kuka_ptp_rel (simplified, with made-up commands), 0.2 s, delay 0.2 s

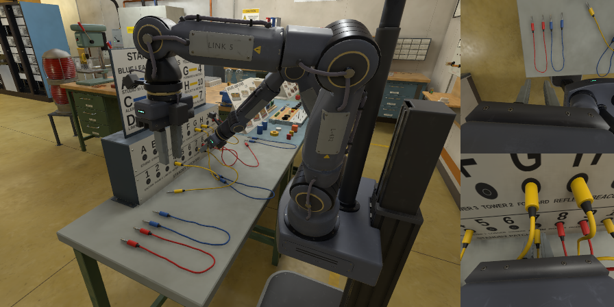R joints -59 54 -53 110 -22 -7 48, 574 -79 79, 73 -1 -68, 0 -100 1, 13. L joints -3 -3 -19 82 -20 94 -27, 340 420 313, 0 0 -100, -15 -99 -1, 26. Torso joints 524. Base. Camera 19 797 544, 39 -81 -43, -90 -44 1

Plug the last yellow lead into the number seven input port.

R: PTP_REL {A1 0.17, A2 -0.08, A3 0.11, A4 -0.15, A5 -0.08, A6 0.10, A7 -0.05}
R: GRIP(0.3)
